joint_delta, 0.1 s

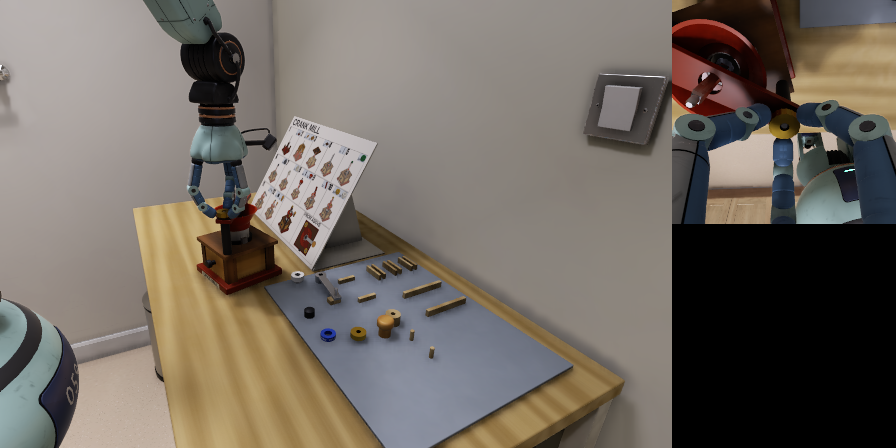R joints -30 19 121 -4 39 154, 349 198 170, -2 -2 -100, -51 -86 3, 25, tips 0 -21 146, 18 10 146, -19 10 147. Torso joints 317. Base. Camera 210 -494 428, 43 81 -39, 89 -46 3

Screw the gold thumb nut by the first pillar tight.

R503501498504502269503t500499500i501501500m499501500 B500500500
